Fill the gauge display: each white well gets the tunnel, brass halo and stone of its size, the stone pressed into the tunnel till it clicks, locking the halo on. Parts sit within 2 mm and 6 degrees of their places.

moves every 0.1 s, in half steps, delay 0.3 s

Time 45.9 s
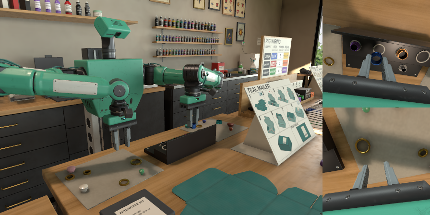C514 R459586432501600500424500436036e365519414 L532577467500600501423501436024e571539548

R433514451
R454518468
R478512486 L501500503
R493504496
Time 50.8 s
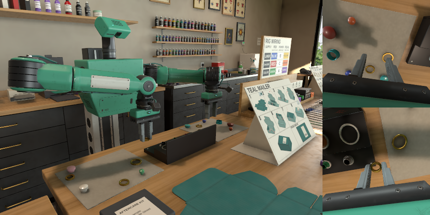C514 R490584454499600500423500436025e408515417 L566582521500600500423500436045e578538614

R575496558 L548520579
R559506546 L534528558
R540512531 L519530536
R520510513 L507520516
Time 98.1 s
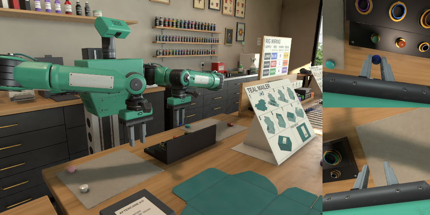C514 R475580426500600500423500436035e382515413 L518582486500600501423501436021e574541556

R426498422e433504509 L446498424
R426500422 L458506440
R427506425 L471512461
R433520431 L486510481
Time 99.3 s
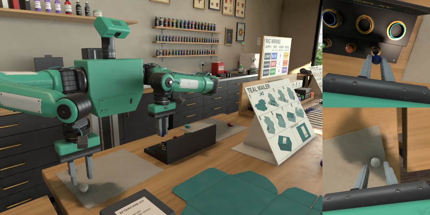C514 R442591391500600500423500436035e353524417 L502583462500600500423500436021e561542531

hold
R503498504 L503498504
R504496505 L503498506
hold
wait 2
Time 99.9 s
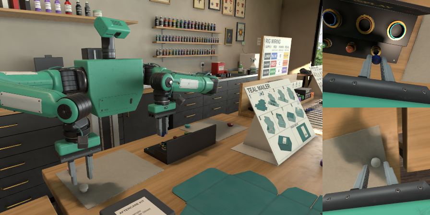C514 R443591391500600500423500436035e354524417 L502583462500600500423500436021e561542532

R499516502e505498498 L500512500
R499532502 L502526501
R501532503 L501530503
R501522503 L501524503
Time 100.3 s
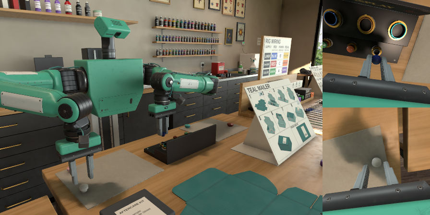C514 R443592391500600500423500436035e354524417 L502584462500600500423500436021e561542532

R500510504 L499516502
L501514503
L500514504
L500516504e498504499
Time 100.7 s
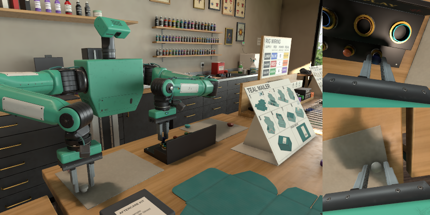C514 R443597391500600500423500436035e354525416 L502590462500600500424500436021e561545532

L499514502
L501516503
hold
L501516503
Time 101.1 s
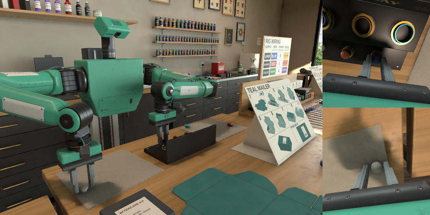C514 R443597391500600500423500436035e354525416 L502592462500600500424500436021e561546532

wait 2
L501506503
R502498501500500500465 L501500503500500500510
L501498503
hold
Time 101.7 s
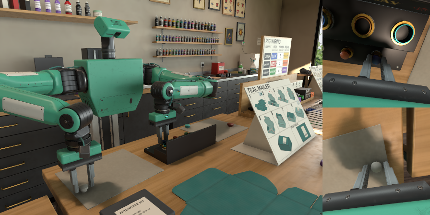C514 R443597391500600500423500436035e354525416 L502592462500600500424500436021e561546532

hold
R500490504 L502494505
R503462506 L513474514
R512432511 L531454526500500500514
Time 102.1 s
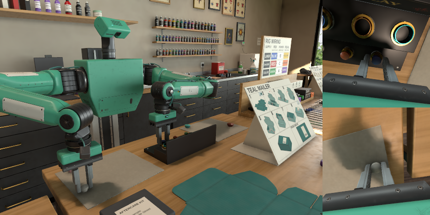C514 R443597391500600500423500436024e354525416 L502592462500600500424500436031e561546532

R535422531 L557460546
R559432551 L580478563
R578454566e564474488 L591494571e549494593
R585474573500500500500e576478487 L594500570
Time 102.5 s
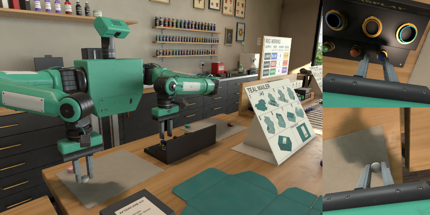C514 R446586393500600500423500436024e356522416 L508585467501600500424500436045e566543539

R586486575e582486488 L590502568
R584488574e583490491 L587502569
R586488575e590488495 L589502570
R588488576e592490499 L589502570
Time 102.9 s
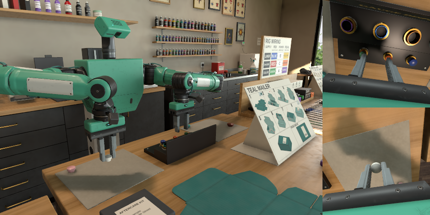C514 R463580408500600500423500436024e370517414 L528585481500600499423500436045e575542559

R589490575e597490503 L589502570
R585490573e596490508 L589502570
R585490573e598490513 L589502570
R586490575e599492519 L589502570
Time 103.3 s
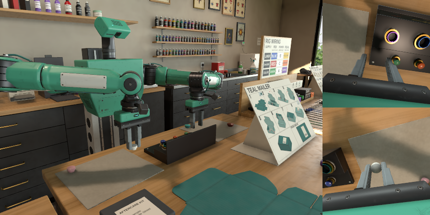C514 R482578423500600500423500436024e389514414 L546586496500600499423500436045e580542581

R585490573 L587502569
R585490573 L588502567
R585490573 L587500567
R584490574 L586502568
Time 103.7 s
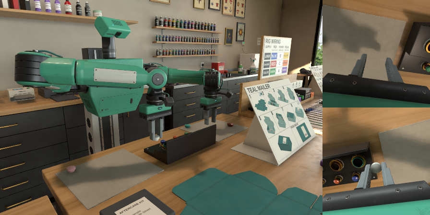C514 R503576441499600500423500436024e409512417 L568587512500600499423499436045e580540602

R583490574e597498547 L586504568501500498500
R583490574e594498553 L581506564
R584490572e593500559 L562512548
R584490572e590504564 L541516534
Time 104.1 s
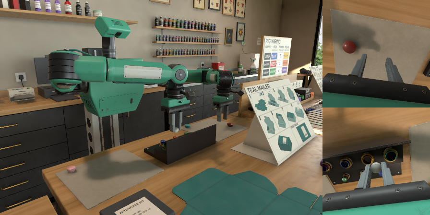C514 R519574454499600500423500436024e430511426 L584588525500600500423500436045e577539617

R582496571e586508568 L518512517
R578502566 L504502505
R557516550
R535524531
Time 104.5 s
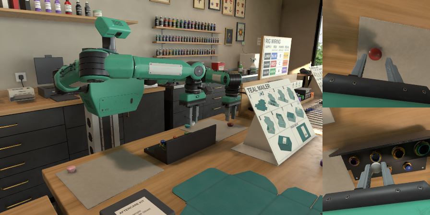C514 R537573470499600500423499436024e449511439 L594591533500600500423500436045e575539623

R516518513
hold
hold
hold
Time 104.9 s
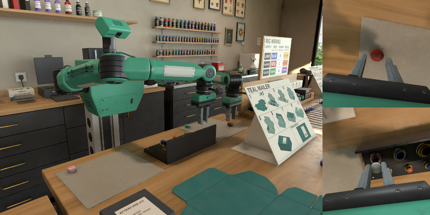C514 R546577478500600500423500436024e458515447 L594591533500600500423500436045e575539623

hold
hold
R494498499
R492498498 L496496500
R494498499 L494496499
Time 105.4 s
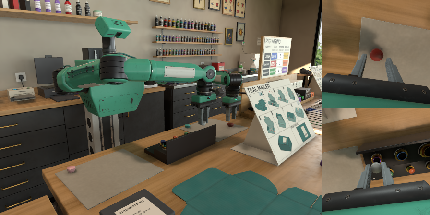C514 R546577478500600500423500436024e458515447 L594591533500600500423500436045e575539623

hold
L498498499
hold
R497504501 L497504501
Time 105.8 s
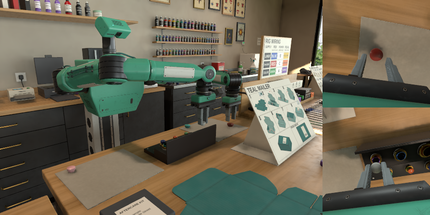C514 R546577477500600500423500436024e457515446 L594591532500600500423500436045e575539623

R497516501 L497520501
R496526503 L497532501
R497526501 L497528501
R497520501 L497518501
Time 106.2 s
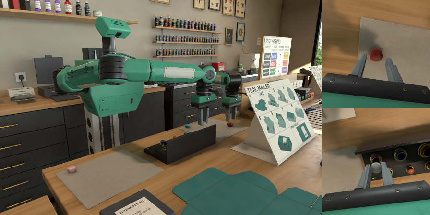C514 R546579477500600500423500436024e457516446 L594593532500600500423500436045e575539623

R497516501
R496514503 L497500501
R497514501
R497514501
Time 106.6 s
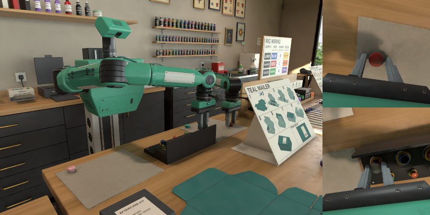C514 R546584477500600500423500436024e458518446 L594597532500600500423500436045e575540623

R497514501
R497516501
hold
hold
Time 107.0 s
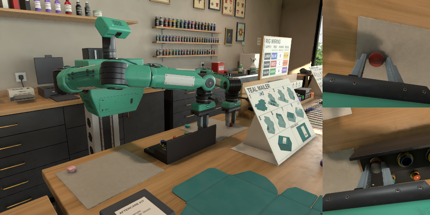C514 R546586477500600500423500436024e458520446 L594597532500600500423500436045e575540623

hold
R497506501
R497500501500500500510 L498498499500500500460
L497498501500500500460
L497496501500500500465
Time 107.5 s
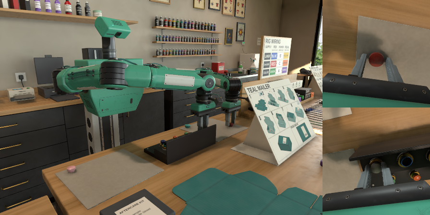C514 R546586477500600500423500436024e458520446 L594597532500600500423500436045e575540623

hold
R494490499 L496490500
R484466496 L493462496
R468444487500500500504 L486430488e506484485
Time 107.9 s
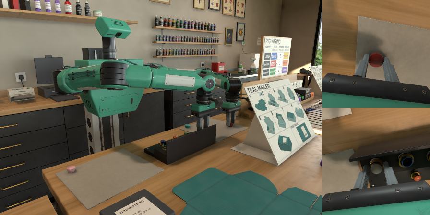C514 R546587478500600500423500436034e458520446 L594597532500600500423500436034e575540623

R438450472 L466420467e512480466
R410474459 L442430445
R398494453 L425456429
R397504452e413488438 L418476420
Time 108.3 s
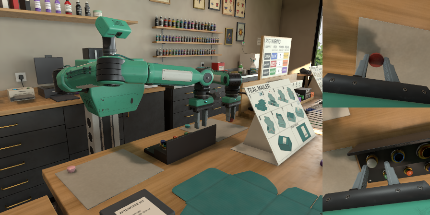C514 R537578474500600499423500436038e452514441 L589585528500600500423500436034e576537620

R397508454 L417488419
R395508455 L417490419
R395510455 L416490421
R394510452 L415490418e504502399
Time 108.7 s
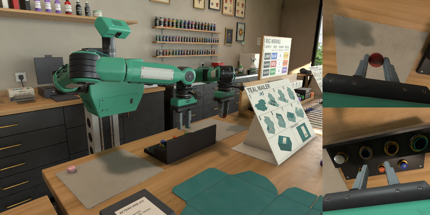C514 R519579464500600500423500436038e433511427 L575580513500600500423500436034e580538605

R394510452e400502462 L415492418e500498397
R394508452 L415492418e493502398
R396506453 L416490421e486500394
R397510454 L416492421e480500393
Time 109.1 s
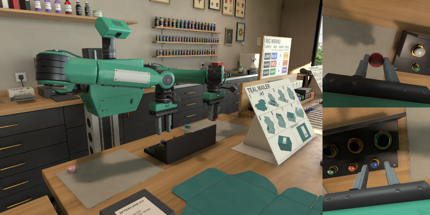C514 R497581455500600500423500436038e412512418 L558579496500600500423500436034e581538584

R397508452 L417490419e473498391
R398508453 L418492420e469496396
R397508454 L418492422
R396508456 L416490421
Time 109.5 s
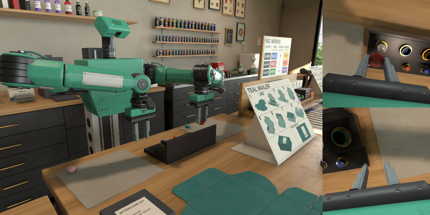C514 R476583444500600500423500436038e388513414 L541577479500600500423500436034e577538562

R399508455 L418490422
R399508455e388518520 L418492422
R397508454e390516528 L420494421
R399508455e396520534 L426496427
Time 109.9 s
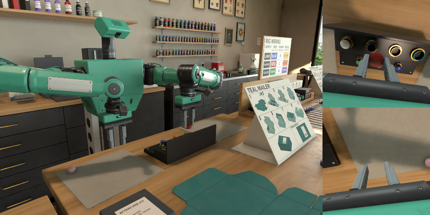C514 R454585434500600500423500436038e363517415 L524576462500600501423501436034e568537541

R401510456e398522539 L440506444
R408512460 L460512462
R430516470 L482510483
R453520481 L495502497
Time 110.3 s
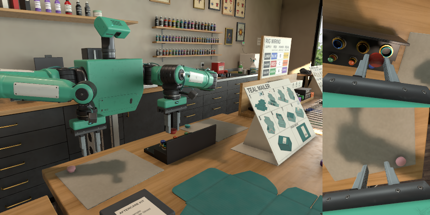C514 R433587424500600500423500436038e340522422 L508575446500600501423501436034e556536524

R477514492
hold
hold
hold
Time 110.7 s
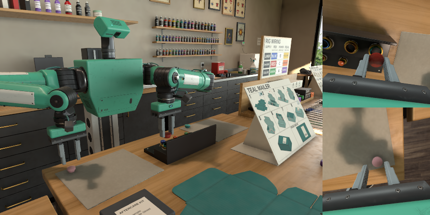C514 R422591419500600500423500436038e329525428 L506577444500600500423500436034e553536522

hold
hold
R504496505 L503498504
L503498506
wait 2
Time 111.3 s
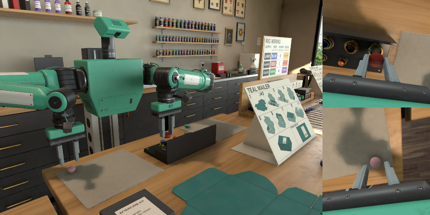C514 R422591419500600500423500436038e329525428 L506577444500600500423500436034e553536522

hold
R501516503 L499512502
R501530503 L501526503
R500532504 L501530503
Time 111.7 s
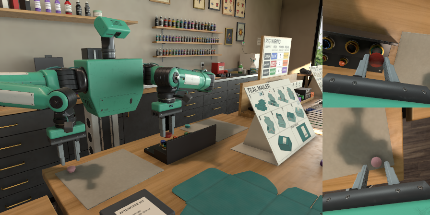C514 R422591419500600500423500436038e329525428 L506577444500600500423500436034e554536522

R498522503 L501522503
R501510503 L501516503
L501514503
R501498503 L501514503
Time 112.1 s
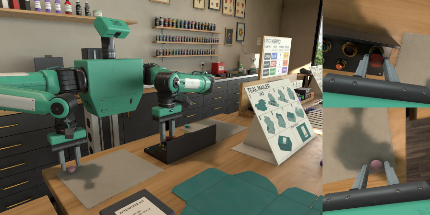C514 R422597419500600500423500436038e330527427 L506583444500600500423500436034e554540522

L501516503e498506499
L501516503e498506499
L500514504e498506499
L500516504e498508499
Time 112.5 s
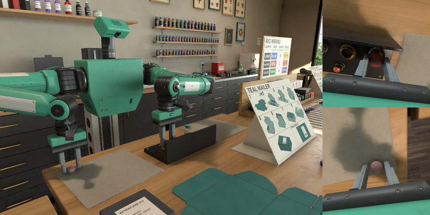C514 R422598419500600500423500436038e330527427 L506586444500600500423500436034e554541522

hold
hold
hold
L500506504
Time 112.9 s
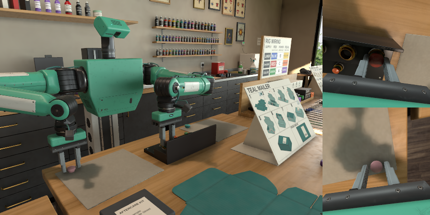C514 R422598419500600500423500436038e330527427 L506586444500600499423500436034e554541522

R501498503500500500462 L500500504502500501510
L500498504
hold
hold
R501492503 L501492507
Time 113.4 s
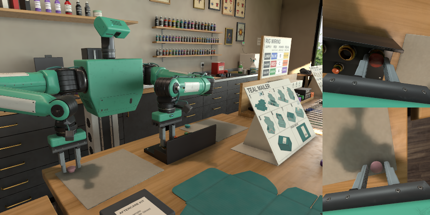C514 R422598419500600500423500436027e330527427 L506586444500600500423500436044e554541522

R510466506 L505468516
R524440511 L512446532
R553438525e549470474 L521454565500500500497
R580454538e579464461 L533480594
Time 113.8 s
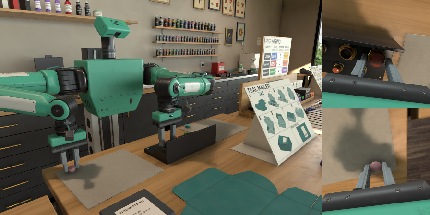C514 R422597419500600500423500436027e330526427 L506585444500600500423500436044e555540523

R597468543 L538500608
R601478545 L538510608e554510587
R599484544 L535512609e550510592
R599484544 L534514611e548510600
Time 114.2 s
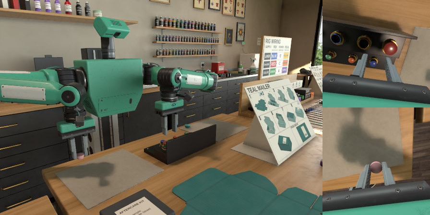C514 R435586424500600500423500436027e345520420 L511578459500600500423500436041e565539536

R601484545 L534514611
R600486547 L535514609
R601484545e611482493 L537514610
R597484543e609482501 L537514610
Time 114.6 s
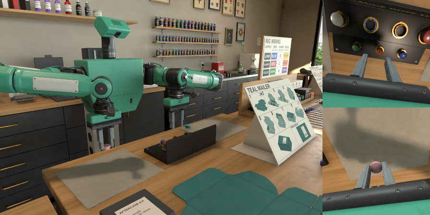C514 R456582433499600500423500436027e368515414 L519581481500600500423500436041e575540557

R599484544e611486507 L535514609
R599484544e610490513 L535514609
R599484544e608492519 L535516606
R597486543e605496524 L532518598
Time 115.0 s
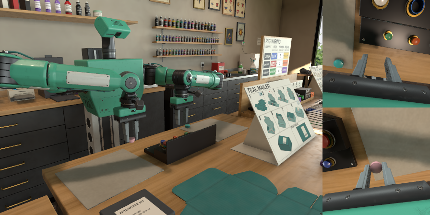C514 R477579442499600500423499436027e392511414 L527584504500600500423500436041e580542581

R597486543e604498531 L523522577
R597486543e601498536 L515524552
R598486541 L507514524500500500500
R597486540
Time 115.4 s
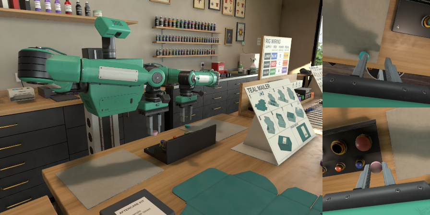C514 R499576452499600500423499436027e415509420 L534588525500600500423500436041e579541607

R595492539 L497498501
R589498538
R566512530
R540522518
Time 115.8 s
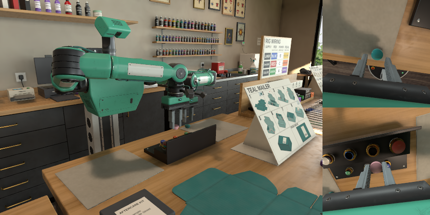C514 R520574461499600500423499436027e435510429 L535591530500600500423500436041e578541611

R517518507
hold
hold
hold
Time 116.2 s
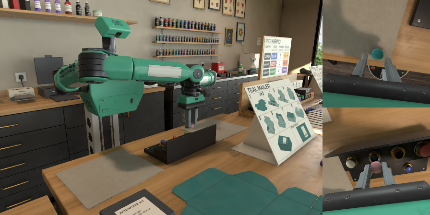C514 R533577466499600500423500436027e445513435 L535591530500600500423500436041e578541611

hold
hold
R497498498 L497500498
R495498497
L497498498
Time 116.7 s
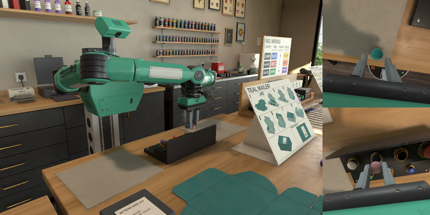C514 R533577466500600500423500436027e445513435 L535591530500600500423500436041e578541611

R496498500
hold
hold
R496514503 L497516501
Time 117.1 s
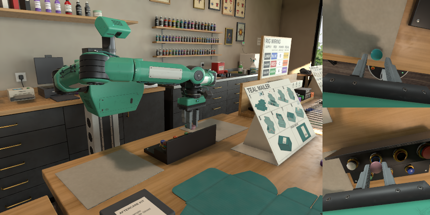C514 R532577466500600500423500436027e444513435 L535591529500600500423500436041e578542611

R496526503 L496532500
R498530503 L496532500
R497522501 L498522499
R497516501 L497510501
R496512500
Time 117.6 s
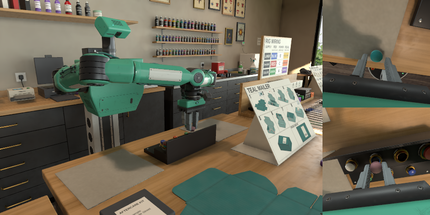C514 R533582466500600500423500436027e445515435 L535596529500600500423500436041e578544611

R497514501
R497516501
R497516501e505506503
R497518501
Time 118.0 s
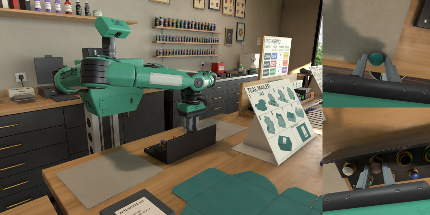C514 R532585466500600500423500436027e445517434 L535597529500600500423500436041e578544611

hold
hold
hold
hold
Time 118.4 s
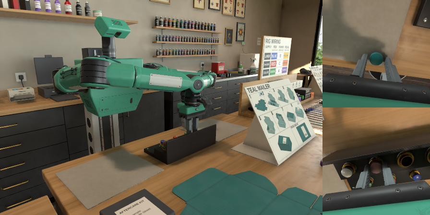C514 R533586466500600500423500436027e445517435 L535597530500600500423500436041e578544611

R497508501
R497500501500500500510 L498498499500500500460
L498498499
R497496501
hold
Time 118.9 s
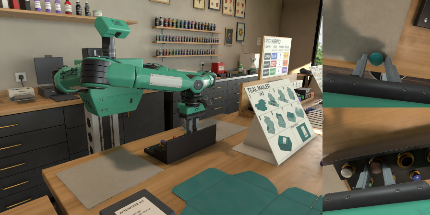C514 R533587466500600500423500436037e445517435 L535598529500600500423500436033e578544611

R494490499 L496492500
R482470492 L496466491
R466450483500500500540 L493440476
R439450466500500500540 L485436444
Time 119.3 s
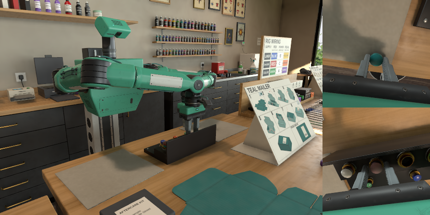C514 R532586466500600500423500436037e445517435 L535597529500600500423500436030e578544611

R416466453500500500540 L479450415
R405478445502500501540 L473466396e507494373
R403484444502500501525e405486456 L473474393e499492378
R402486446 L474478394e492494383
